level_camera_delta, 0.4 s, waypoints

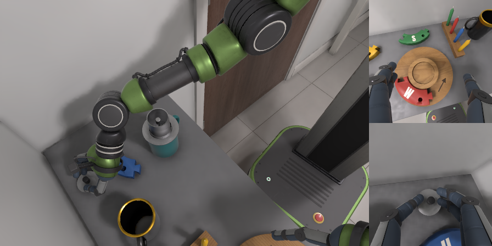R -283 655 219, -65 75 -13, -48 -27 83, 25, tips 0 -22 146, 12 20 147, -12 20 147. L 181 533 0, -51 83 -24, -37 4 93, 126, tips 0 75 145, 12 -74 147, -12 -74 147. Camera 690, -3 86 50, 100 4 0

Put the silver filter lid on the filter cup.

R500501500500500500490t500506500i500495500m500495500 L500500500500500500500
